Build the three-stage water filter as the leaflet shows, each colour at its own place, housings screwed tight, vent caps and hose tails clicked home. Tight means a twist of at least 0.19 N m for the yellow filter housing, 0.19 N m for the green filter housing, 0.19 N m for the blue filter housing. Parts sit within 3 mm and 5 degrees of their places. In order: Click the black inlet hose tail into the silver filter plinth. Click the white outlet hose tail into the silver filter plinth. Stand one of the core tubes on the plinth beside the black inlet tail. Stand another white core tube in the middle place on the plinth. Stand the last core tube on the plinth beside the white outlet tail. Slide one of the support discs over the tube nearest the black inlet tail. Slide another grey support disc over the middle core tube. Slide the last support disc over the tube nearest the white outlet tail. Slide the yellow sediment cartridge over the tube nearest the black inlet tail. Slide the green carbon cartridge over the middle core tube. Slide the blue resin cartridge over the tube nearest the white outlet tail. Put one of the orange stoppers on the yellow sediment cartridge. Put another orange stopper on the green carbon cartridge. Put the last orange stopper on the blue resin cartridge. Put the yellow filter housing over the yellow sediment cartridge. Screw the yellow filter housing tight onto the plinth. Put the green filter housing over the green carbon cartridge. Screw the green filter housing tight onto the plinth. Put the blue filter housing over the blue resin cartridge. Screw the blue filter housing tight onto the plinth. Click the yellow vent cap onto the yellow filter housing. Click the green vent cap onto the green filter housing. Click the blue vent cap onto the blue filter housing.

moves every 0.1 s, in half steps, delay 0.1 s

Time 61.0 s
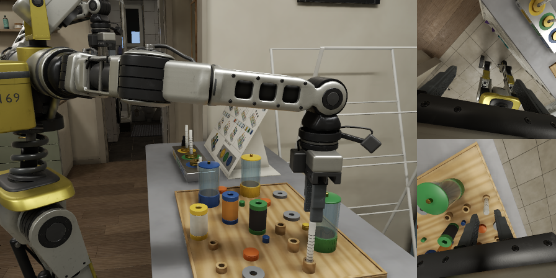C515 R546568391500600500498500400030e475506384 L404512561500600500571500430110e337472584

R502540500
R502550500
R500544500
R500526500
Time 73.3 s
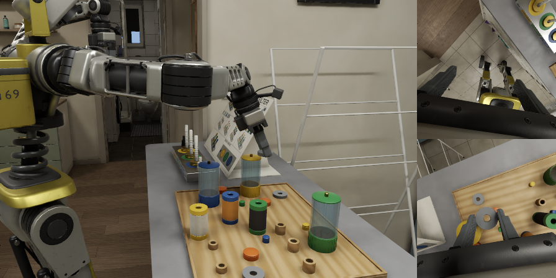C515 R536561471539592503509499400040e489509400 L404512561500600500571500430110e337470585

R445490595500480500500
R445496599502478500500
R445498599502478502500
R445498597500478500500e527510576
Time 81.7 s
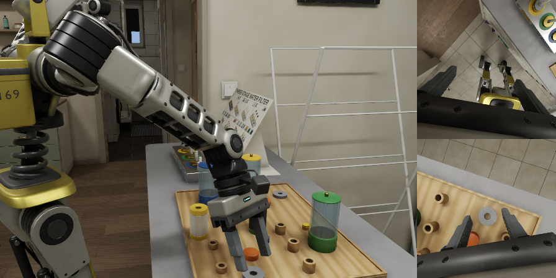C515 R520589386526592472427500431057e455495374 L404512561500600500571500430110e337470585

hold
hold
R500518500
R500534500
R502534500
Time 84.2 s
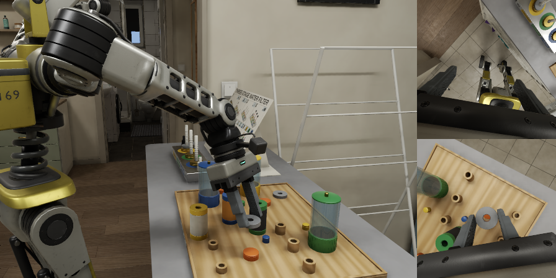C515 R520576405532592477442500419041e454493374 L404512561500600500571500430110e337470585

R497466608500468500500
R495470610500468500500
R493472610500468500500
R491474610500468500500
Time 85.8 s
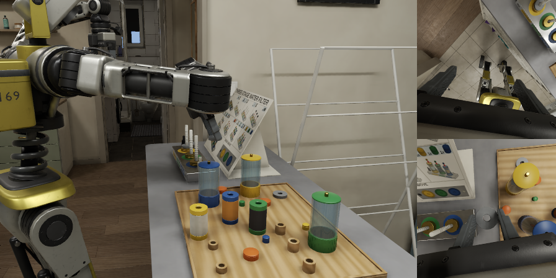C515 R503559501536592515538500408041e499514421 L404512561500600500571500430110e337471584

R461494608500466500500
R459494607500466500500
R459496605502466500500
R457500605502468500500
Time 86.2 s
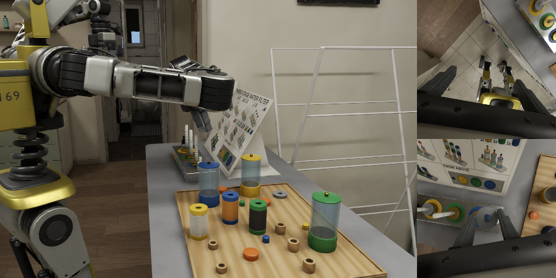C515 R494557525531592523561499421041e502517443 L404512561500600500571500430110e337471584

R455502603502472500500e486498593
R455502597500480500500
R465510574500490500500
R477518549502496500500
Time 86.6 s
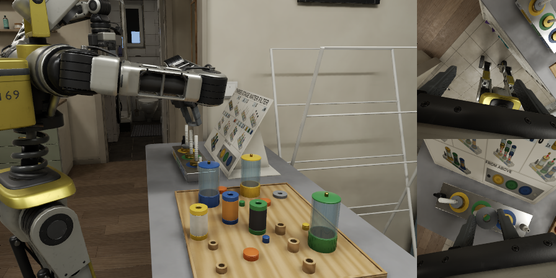C515 R485558547526592528574499433041e499517463 L404512561500600500571500430110e337470585

R491512521
R498504506
hold
hold
R502514498
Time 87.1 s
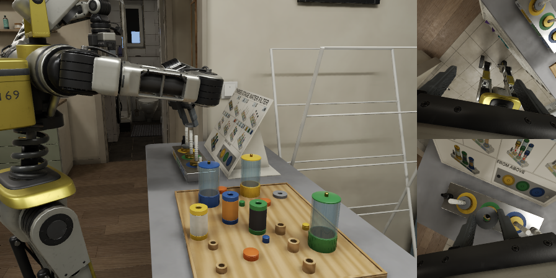C515 R482560551526592529575500434041e496518469 L404512561500600500571500430110e337470585

R502528498
R502534500
R500536500
R500550500
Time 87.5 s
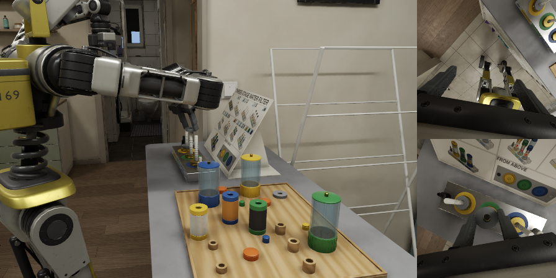C515 R483565551526592529575500434041e496521469 L404512561500600500571500430110e337470585

R500564500
R500572500
R500568500
R500552500
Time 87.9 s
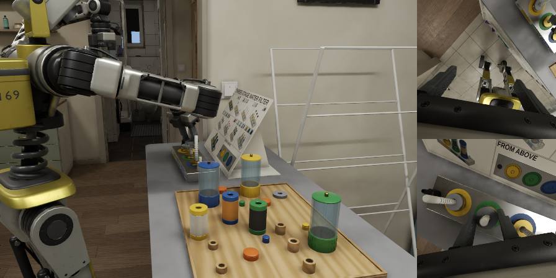C515 R483578551526592529575500433041e495527468 L404512561500600500571500430110e337470585

R500534500
R500516500
hold
hold
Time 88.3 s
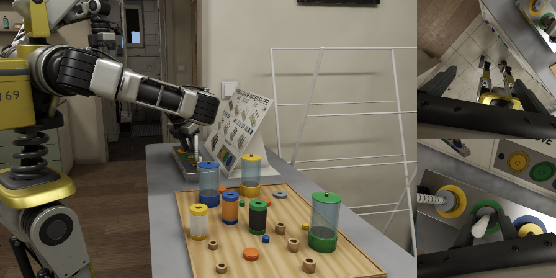C515 R483586551526592529575500433041e494531467 L404512561500600500571500430110e337470585

R500502500500500500513
R500500500
hold
hold
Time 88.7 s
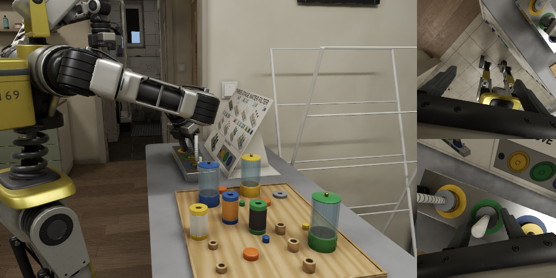C515 R483586551526592529575500433054e494531467 L404512561500600500571500430110e337470585

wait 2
R500480500
R500454498
R504426494
R509406491500496500500
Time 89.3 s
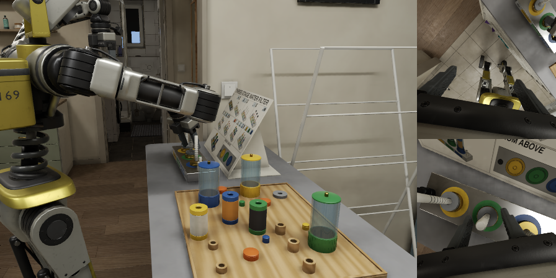C515 R483579551526592529575500434054e494529467 L404512561500600500571500430110e337470585

R515400483500494500500
R522410475498492500503e518450477
R535442464498490500500e519464455
R545474451500486500500
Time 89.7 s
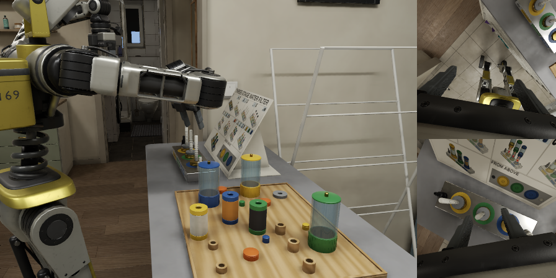C515 R487559546525592531578500437057e498519464 L404512561500600500571500430110e337470585

R560498436500480500500
R569504425500476500500
R574506419500476500500
R574506417500476500500
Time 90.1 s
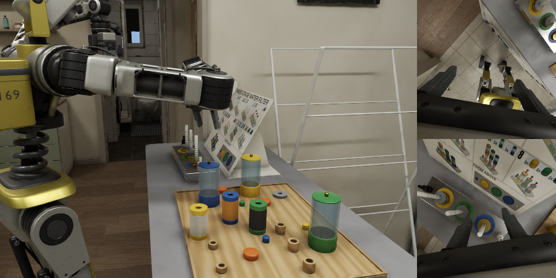C515 R501558532520592534587500450057e502517445 L404512561500600500571500430110e337470585

R574506419500474500500
R574504419498474500500
R574506419498474500500
R574506419500474500500
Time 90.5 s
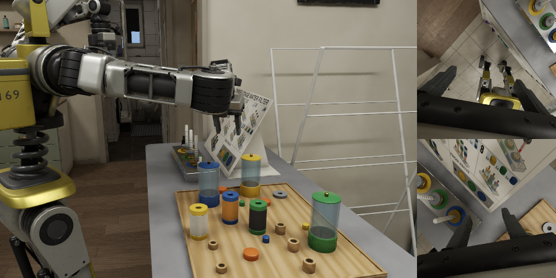C515 R517559514513592537595500467057e500515425 L404512561500600500571500430110e337470585

R574506419500474500500
R574504419500474500500
R572506419500476500500
R572506419498476500500
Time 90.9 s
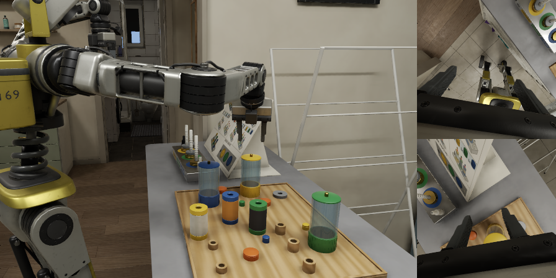C515 R533560496505592539599500486057e496513412 L404512561500600500571500430110e337470585

R570516421498478500500
R563530430500482500500
R548558449500488498500
R528584470
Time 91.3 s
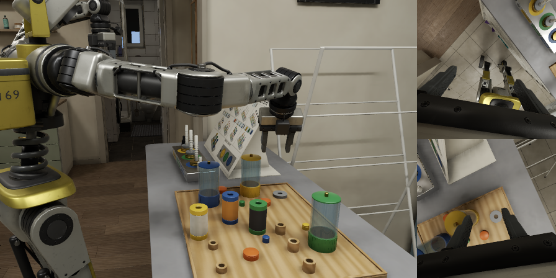C515 R548565480500592540600500500057e495514410 L404512561500600500571500430110e337470585

R513592487e505518512
R504586496
R500568500
R498550500
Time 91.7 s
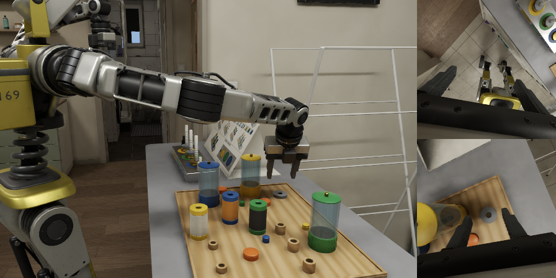C515 R550584477500592539600500501057e495518412 L404512561500600500571500430110e337470585

R500524500
hold
hold
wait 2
R500518500
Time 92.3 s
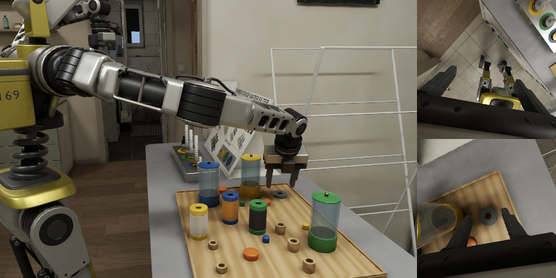C515 R550589477500592539600499501057e495520413 L404512561500600500571500430110e337470585

R500534500
R500536500500500502500
R502524500
R500512500
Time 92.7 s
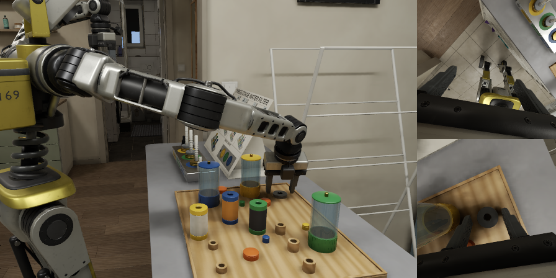C515 R550594477500592539600500501057e495522415 L404512561500600500571500430110e337470585

hold
hold
R500500500500500500479
hold
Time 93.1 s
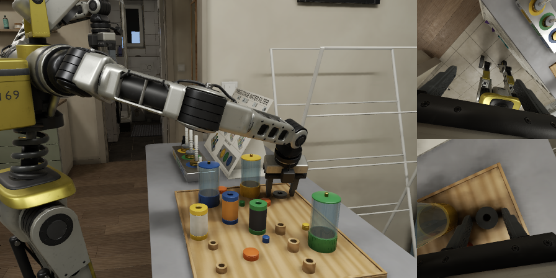C515 R551596477499592539600500501057e495523415 L404512561500600500571500430110e337470585

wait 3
R500500500500500500495
hold
hold
R500470500
R500440500
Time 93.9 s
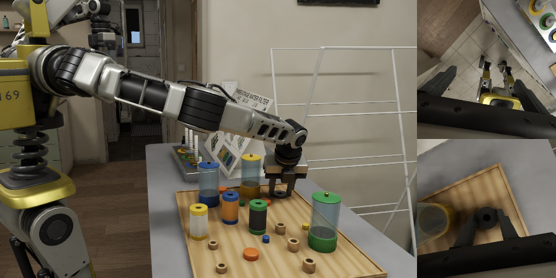C515 R551596477499592539600500501040e495523416 L404512561500600500571500430110e337470585

R496416504500502500500
R491404507500504500500
R485400513500504500500
R477404520500506500500
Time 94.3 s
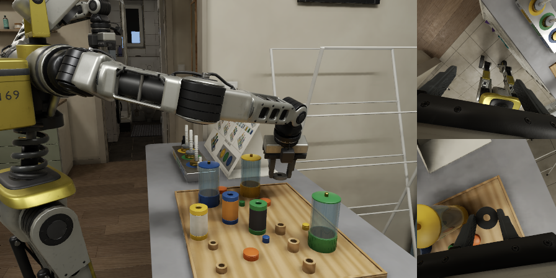C515 R550579478500592539600500500040e495517411 L404512561500600500571500430110e337470585

R462422533500512500500
R447444546500516500500
R434468558500520500500
R426484563500522502500
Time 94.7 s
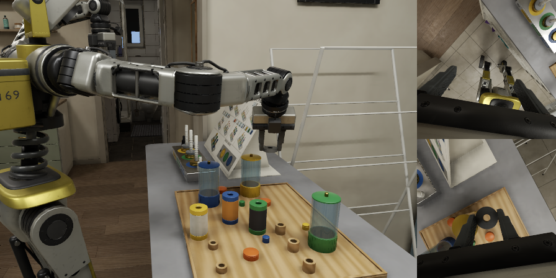C515 R541562485504592539600499491040e494512408 L404512561500600500571500430110e337470585

R423494565500524502500
R423494567500524500500e512498525
R423494567502524500500
R423494565502524500500
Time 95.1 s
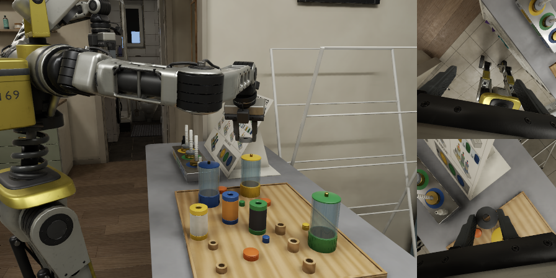C515 R525560499510592537597499474040e495512411 L404512561500600500571500430110e337470585

R423496565500524502500
R423494565500524502500
R423494565500524500500
R425494565500524500500
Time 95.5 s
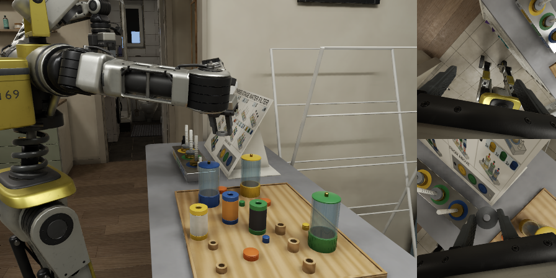C515 R510558511516592536592500460040e499514422 L404512561500600500571500430110e337470585

R428496563500520500500e514504585
R434500556500516500500
R451510539500510500500
R470518524
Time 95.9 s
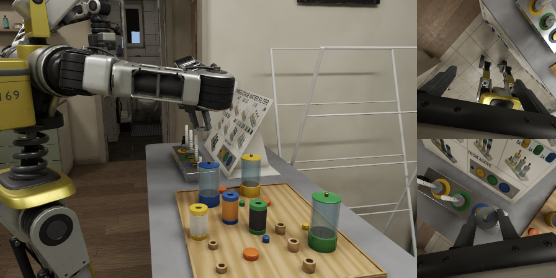C515 R492557527522592532583499445040e502516441 L404512561500600500571500430110e337471585

R487514511
R496506502502500502500
hold
R500500500500500500500
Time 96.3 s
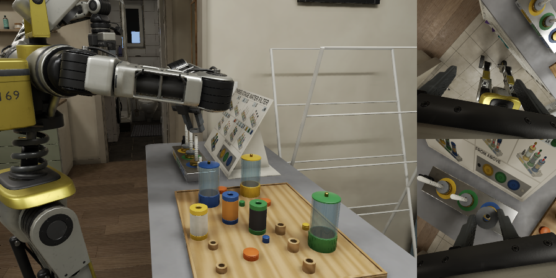C515 R488560530522592532582500443040e501518445 L404512561500600500571500430110e337470585

hold
hold
R502512500
R502526500
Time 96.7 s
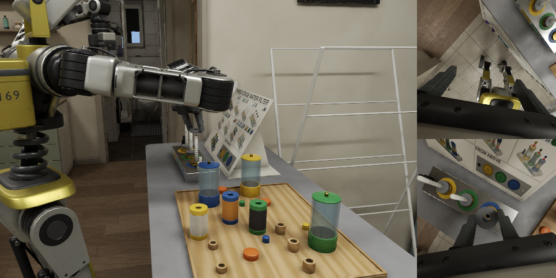C515 R488560530522592532582500443040e501518445 L404512561500600500571500430110e337470585

R502536500
R502540500
R500552500
R500564500
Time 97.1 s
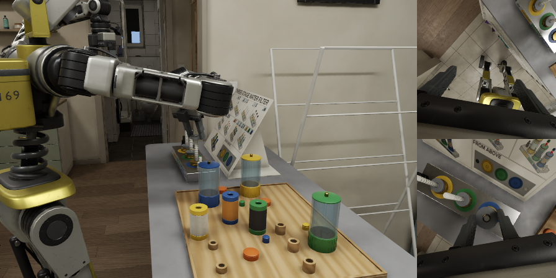C515 R488567530522592532582500443040e501521445 L404512561500600500571500430110e337471585

R500568500
R500564500
R500552500
R500534500
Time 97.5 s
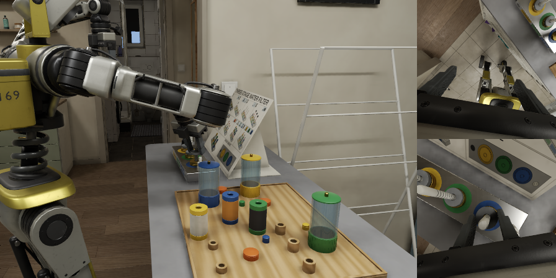C515 R488581530522592532582500443040e499527444 L404512561500600500571500430110e337471585

R500516500
hold
hold
R500500500500500500514
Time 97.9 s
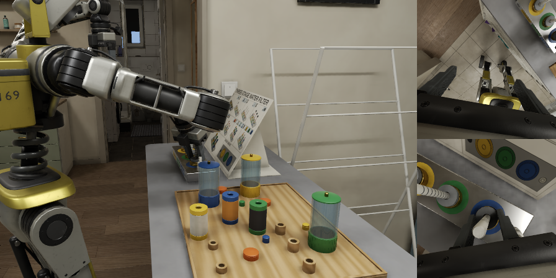C515 R488586530522592532582500443040e499529444 L404512561500600500571500430110e337470585

hold
hold
hold
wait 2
R500488500
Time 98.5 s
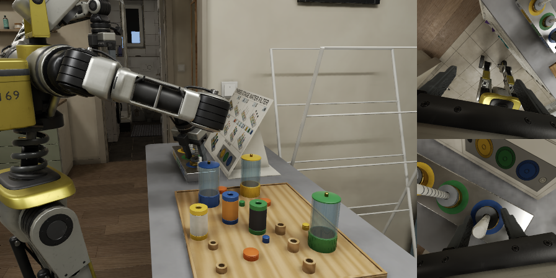C515 R488586530522592532582500443054e499529444 L404512561500600500571500430110e337470585

R500470498
R502440494500504500500e508468499
R505412486500510500500
R508400474498518500500
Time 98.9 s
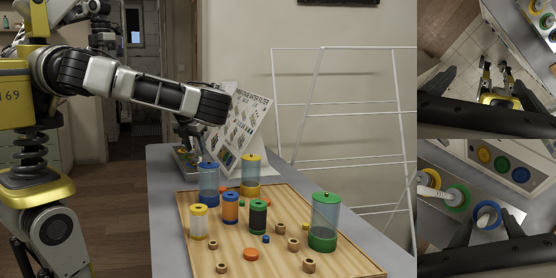C515 R488579529522592532582500442054e500526444 L404512561500600500571500430110e337470585

R511408459498526502500
R519432431498544502500
R524460407498560502500
R525484391498570504500
